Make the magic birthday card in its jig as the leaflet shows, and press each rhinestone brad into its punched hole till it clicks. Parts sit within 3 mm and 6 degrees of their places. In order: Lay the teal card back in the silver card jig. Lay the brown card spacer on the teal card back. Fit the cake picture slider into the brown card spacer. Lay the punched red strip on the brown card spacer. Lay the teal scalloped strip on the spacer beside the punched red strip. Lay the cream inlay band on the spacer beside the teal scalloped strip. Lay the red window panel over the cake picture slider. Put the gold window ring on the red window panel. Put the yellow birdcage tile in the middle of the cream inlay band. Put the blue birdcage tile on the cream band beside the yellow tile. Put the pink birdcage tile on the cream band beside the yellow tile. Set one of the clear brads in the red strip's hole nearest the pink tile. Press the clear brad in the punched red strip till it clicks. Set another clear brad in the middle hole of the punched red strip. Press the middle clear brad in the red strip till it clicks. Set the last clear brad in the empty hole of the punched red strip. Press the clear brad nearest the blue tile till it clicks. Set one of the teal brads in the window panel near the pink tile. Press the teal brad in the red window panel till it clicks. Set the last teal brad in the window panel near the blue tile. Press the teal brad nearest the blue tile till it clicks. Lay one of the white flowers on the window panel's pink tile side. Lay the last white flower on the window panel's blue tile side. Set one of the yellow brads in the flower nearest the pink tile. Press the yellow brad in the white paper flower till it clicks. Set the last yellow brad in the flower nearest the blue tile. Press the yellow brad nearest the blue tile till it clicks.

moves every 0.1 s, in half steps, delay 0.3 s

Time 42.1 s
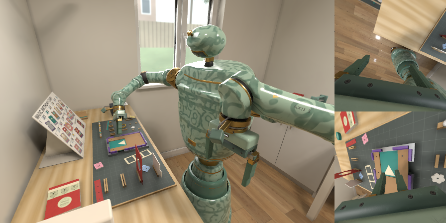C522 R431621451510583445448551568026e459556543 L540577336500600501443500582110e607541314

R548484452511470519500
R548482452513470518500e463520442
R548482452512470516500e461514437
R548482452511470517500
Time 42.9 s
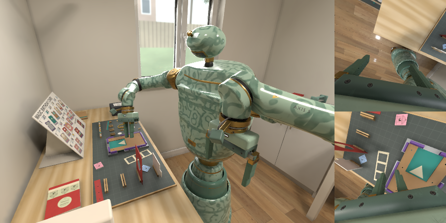C522 R451613431507593464413523543026e446565524 L540577336500600501443500582110e606541314

R548498452512466507500
R550498451512466507500
R550498451512466507500
R549498450512466507500
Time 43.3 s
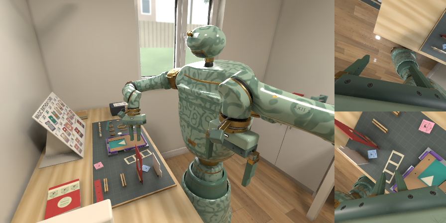C522 R462612421506596473403512522026e440566506 L540577336500600501443500582110e606541314

R549498450512466507500
R550498451512466506500
R550498451512466506500
R550498451512466507500
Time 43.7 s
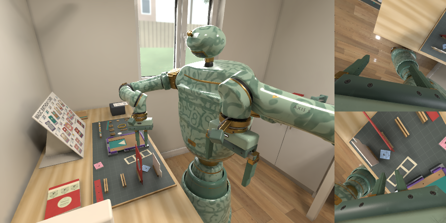C522 R472612411505599484400505498026e437564485 L540577336500600501443500582110e606541314

R548498452511466508500
R539500461509474505500
R527500474506482504500
R514498487503490501500
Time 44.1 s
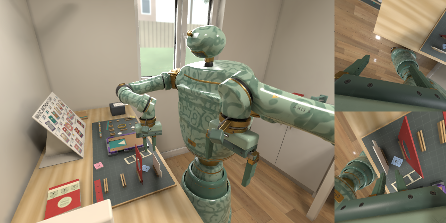C522 R482612400503600495404501473026e440560464 L540577336500600501443500582110e606541314

hold
hold
R501500502
hold
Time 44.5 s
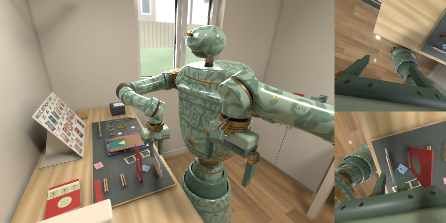C522 R488612394500600500409500459026e445557452 L540577336500600501443500582110e606541314

hold
R501510502499500503500
R499522503
R499530503
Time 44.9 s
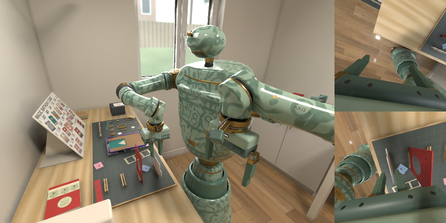C522 R488612394500600500409501459026e445557452 L540577336500600501443500582110e607541314

R498528501
R501522502
R500514500
hold
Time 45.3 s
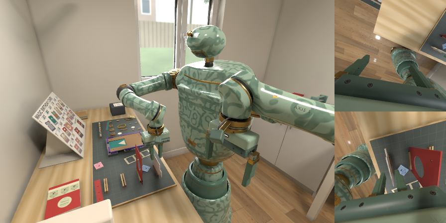C522 R488616394499600500409499459026e445559453 L540577336500600501443500582110e607541314

R500502500
R503500501500500500474
hold
hold
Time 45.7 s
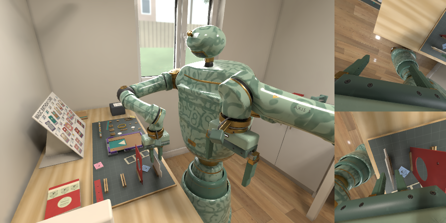C522 R488619394499600500409499459026e445561453 L540577336500600501443500582110e607541314

hold
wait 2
R500488500
R501478502
R499464507500502500500
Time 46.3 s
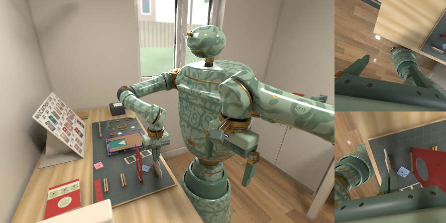C522 R488619394499600500409499459002e445561453 L540577336500600501443500582110e607541314

R495456513497508499500
R489454528496518497500e483490535
R481456543496528495500
R477458553495534494500
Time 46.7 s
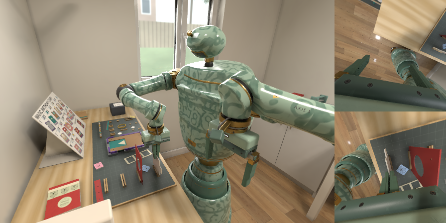C522 R488614395499600499408499460002e445558453 L540577336500600501443499582110e607541314

R477458558495536494500
R475460559495536494500
R475460559495536494500
R475460559495536494500
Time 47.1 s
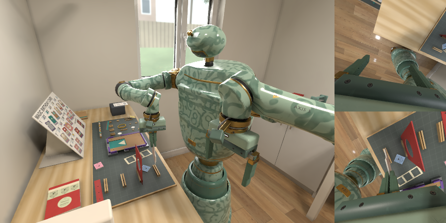C522 R484604404502600495402501480002e440557463 L540577336500600501443499582110e607541314

R474460557495538494500
R471466554494538492500
R466478550496536491500
R456494543497536490500
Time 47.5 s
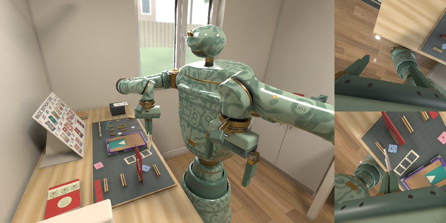C522 R479596416505599489400506506002e436556480 L540577336500600501443499582110e607541314

R448508534497536490500
R441518529497536488500
R437526526497536488500
R436528524497536488500
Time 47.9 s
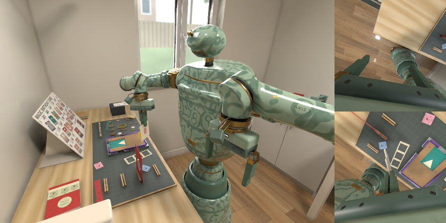C522 R470593426508598483406513532002e436556497 L540577336500600501443499582110e607541314

R436528524495536489500
R436528524495536489500
R434530525497536488500
R434528525497536488500
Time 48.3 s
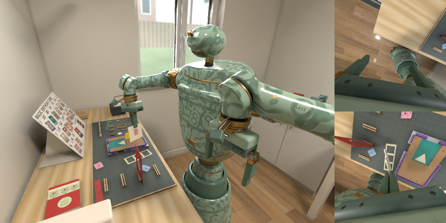C522 R457598431512597478419523555002e440560512 L540577336500600501443499582110e607541314

R436528524497536488500
R436528524495536489500
R438528523497534488500
R450522520498528492500
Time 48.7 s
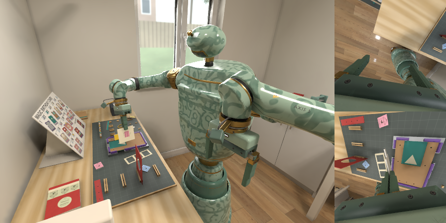C522 R443604436515595472439531573002e445562522 L540577336500600501443499582110e607541314

R464516513497520495500
R481508507
R495502503500504500500
hold
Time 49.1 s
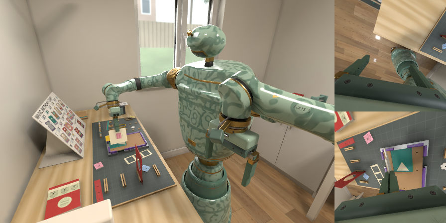C522 R432610440515593467459537583002e448563527 L540577336500600501443500582110e607541314

hold
R502504499
R502512499
R504518498
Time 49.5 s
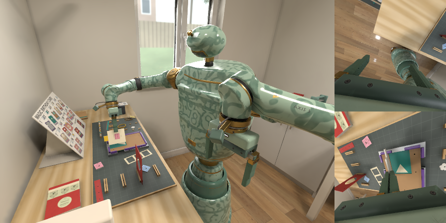C522 R430610441514593466462537585002e448563528 L540577336500600501443500582110e607541314

R504520498502502499500
R502516499
R501512497
R502508499
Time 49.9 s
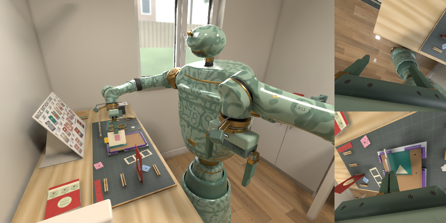C522 R431613440515593466462537585002e448564527 L540577336500600501443500582110e607541314

R500508500500500500524
hold
hold
hold
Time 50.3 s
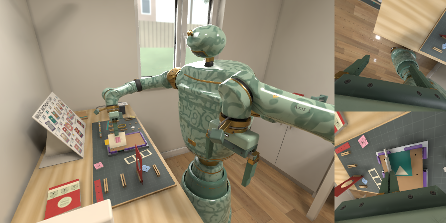C522 R431616440515593466463537585002e448565527 L540577336500600501443500582110e607541314

hold
R502504499506500504500
R502510499514500506516
R503518496522500509500
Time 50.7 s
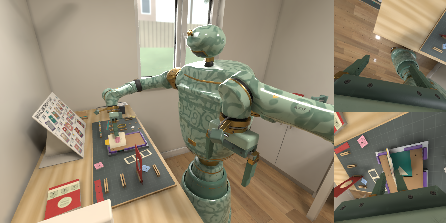C522 R431616440515593466463537585026e448565527 L540577336500600501443500582110e607541314

R501526497528500513531
R499532503531500514500
R497534508528500513513
R496534511525500510500
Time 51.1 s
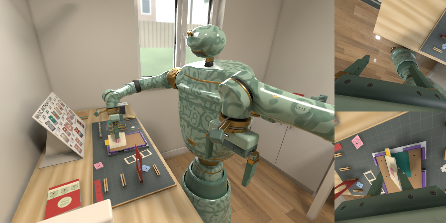C522 R431619440510597478461524589056e446566523 L540577336500600501443500582110e607541314

R496530511520500508500
R496524511512500506500
R496518511
R497512508
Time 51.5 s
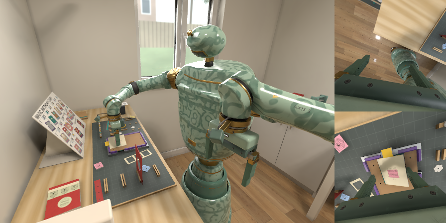C522 R430626441501600497460503591084e443567515 L540577336500600501443500582110e607541314

R498506505
R501502502
R502500499
R503500496
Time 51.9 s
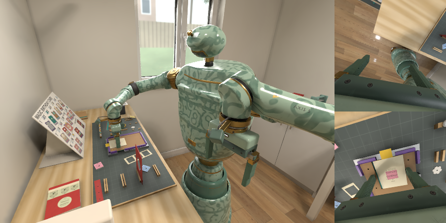C522 R429630443500600500460499592084e443568514 L540577336500600501443500582110e607541314

R502500495
R502498495
R503498496
R502494499
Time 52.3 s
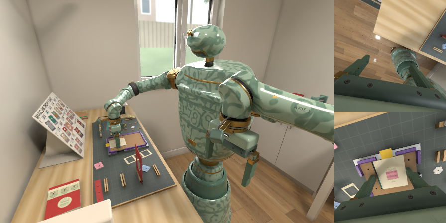C522 R429630443499600500460500591084e443568514 L540577336500600501443500582110e607541314

R502488499
R501484502
R501484502
R499490503
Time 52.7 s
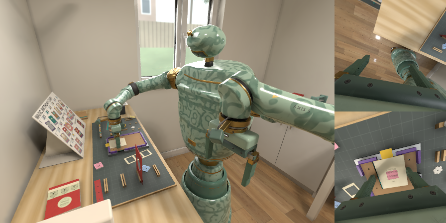C522 R430629442499600501460499592084e443568514 L540577336500600501443500582110e607541314

hold
hold
hold
R500504504
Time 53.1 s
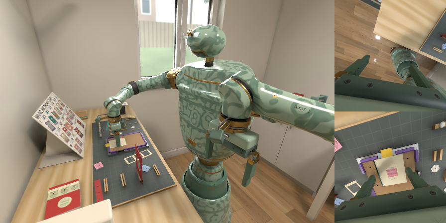C522 R430627443499600500460500591084e443567514 L540577336500600501443500582110e607541314

R497510508
R498512505500498500500
R500510500
R501506497
R502504499
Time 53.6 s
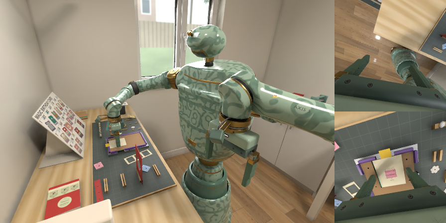C522 R429628444500600500460500591084e443567515 L540577336500600501443500582110e607541314

R502502499
hold
R503498496
R504498494
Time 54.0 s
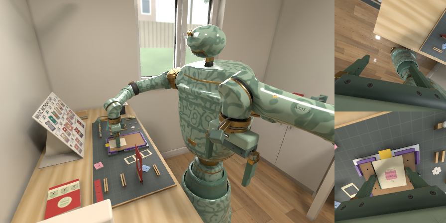C522 R429630443500600500459499591084e443568514 L540577336500600501443500582110e607541314

hold
R501498497
R500494500
R501488502
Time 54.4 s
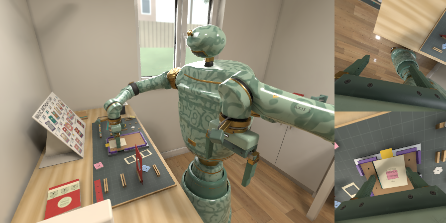C522 R430630442500600500459499591084e443568514 L540577336500600501443500582110e607541314

R500484504
R499486503
R499492503
hold
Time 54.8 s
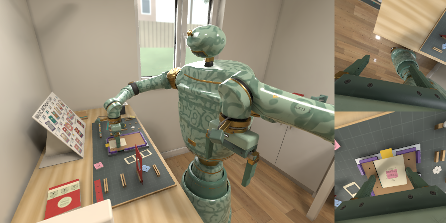C522 R430628442500600500459500591084e443568514 L540577336500600501443500582110e607541314

hold
R500498500
R500500500
R500504500
R501510502
R501512502
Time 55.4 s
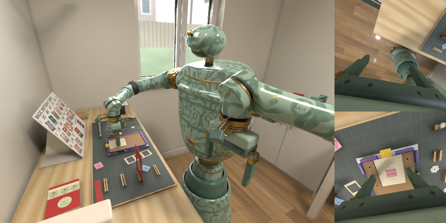C522 R429627443500600500459500591084e443567514 L540577336500600501443500582110e607541314

R501510502
R500508500
R502504499
hold
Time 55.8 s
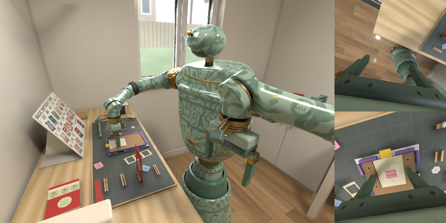C522 R429629443500600500459500591084e443568514 L540577336500600501443500582110e607541314

R503500496
R503500496
R503500496
R503498496
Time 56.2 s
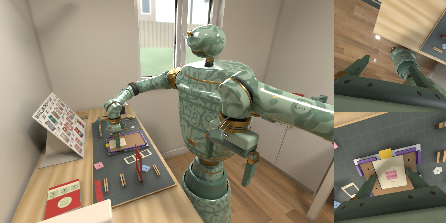C522 R429630443500600500459499591084e443568514 L540577336500600501443500582110e607541314

hold
hold
hold
R501494502
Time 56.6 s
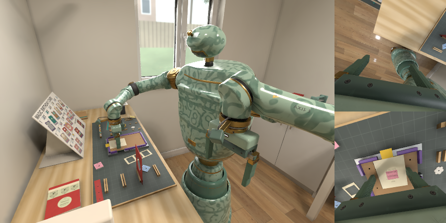C522 R430630442500600500459499591084e443568513 L540577336500600501443500582110e607541314

R499488503
R499484503
R499486503
R499490503
R499496503
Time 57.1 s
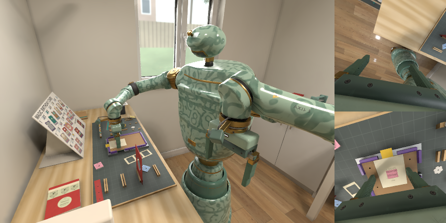C522 R430629442500600500459500591084e443568513 L540577336500600501443500582110e607541314

hold
hold
R501486493500492500500
R501476484500480500496
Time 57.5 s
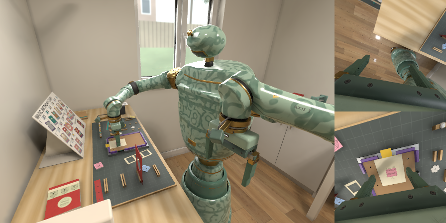C522 R430627442500600500459500591084e443567514 L540577336500600501443500582110e607541314

R501478466500470500500
R502488453500466500493
R502494444500464500500
R502496444500464500496
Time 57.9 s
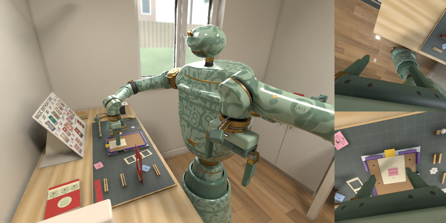C522 R429624440499600500451499587080e442566513 L540577336500600501443500582110e607541314

R503498443500464500500
R501498442498464501495
R501500442498462501500
R501500442498462501496
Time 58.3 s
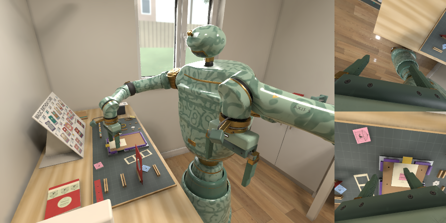C522 R430623429500600501430499571072e439565502 L540577336500600501443500582110e607541314

R503500441500464500500
R503498441500464500496
R501498442500464500500
R501498442498464501495
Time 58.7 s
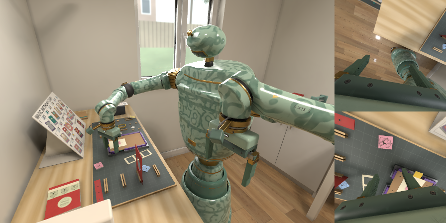C522 R430623416499600500413499549063e438564490 L540577336500600501443500582110e607541314

R503500441498464501500
R503498441498464501496
R501498442498462501500
R501498442498462501496
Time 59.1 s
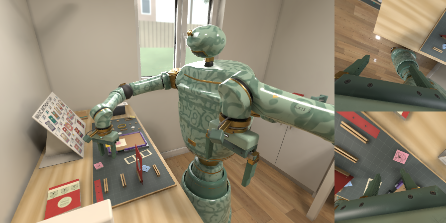C522 R430623404500600500403500525054e438563477 L540577336500600501443500582110e607541314

R501498442500464500500
R503500441500464500495
R501498442498464501500
R502500444498464501496
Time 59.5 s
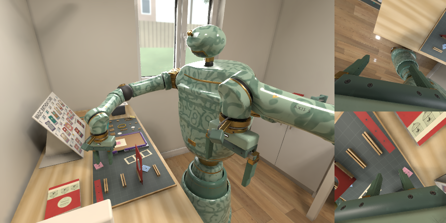C522 R431623391500600500400500497046e440561465 L540577336500600501443500582110e607541314

R501508446498464501500
R502516450498464501500
R501520462498470501500
R500518473500480500500
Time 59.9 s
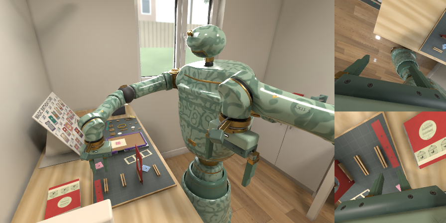C522 R431623379500600500404500471037e446559451 L540577336500600501443500582110e607541314

R499510489501490502500
R501504497
R500500500498500501500
hold
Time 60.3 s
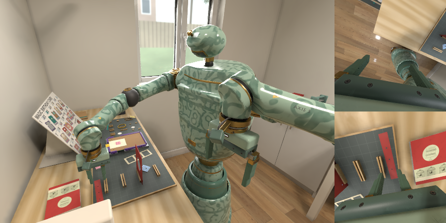C522 R431627372500600500411500454037e453560440 L540577336500600501443500582110e607541314

B500501500
B502509500
B505522500
B507533500
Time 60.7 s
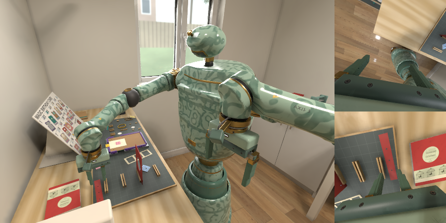C522 R431627372500600500412500453037e454560440 L540577336500600501443500582110e607541314

B507535500
B505528500
B503515500
hold
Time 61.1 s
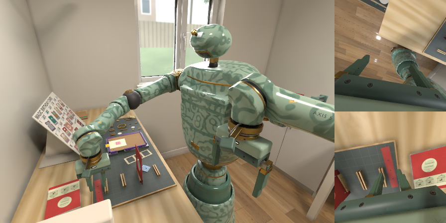C522 R435627362500600500412500453037e457560432 L544578326500600501443500582110e610541307

hold
hold
hold
hold
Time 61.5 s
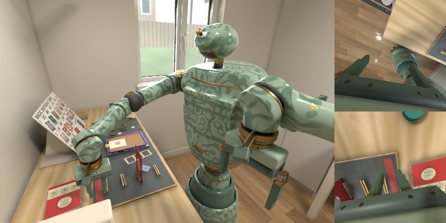C522 R437627357500600500412500453037e460560425 L546577322500600501443500582110e613541300

hold
R501512502
R503526501
R503532501
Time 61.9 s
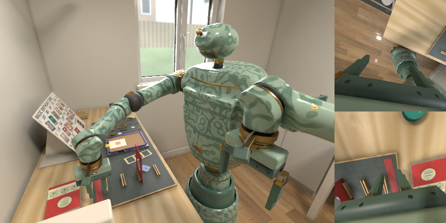C522 R437627357500600500412500453037e460560425 L546577321500600501443500582110e613541300

R500528500
R500520500
R500510500
R500504500
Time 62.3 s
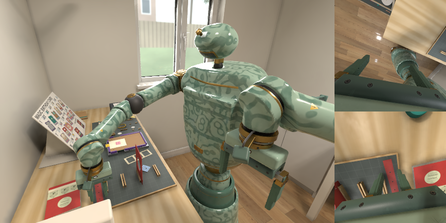C522 R437632357500600500412500453037e461563424 L546577321500600501443500582110e613541300

hold
hold
R501500502501500502497
hold
R500500500500500500497
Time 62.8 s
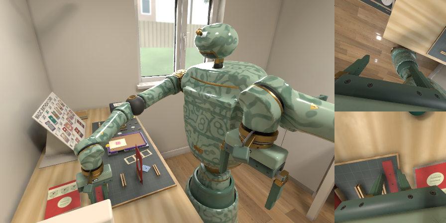C522 R437634357499600500412499453037e463564424 L546577321500600501443500582110e613541300

hold
R500500500500500500497
hold
R501500502500500500497
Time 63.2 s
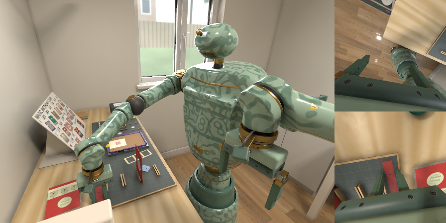C522 R437634357499600500412499453031e462564424 L546577321500600501443500582110e613541300

hold
R501500502500500500497
hold
R500500500500500500497
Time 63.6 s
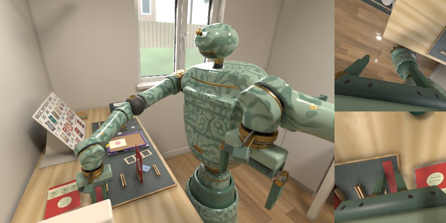C522 R437634357499600500412499453025e463564423 L546577321500600501443500582110e613541300

hold
hold
hold
R502484504
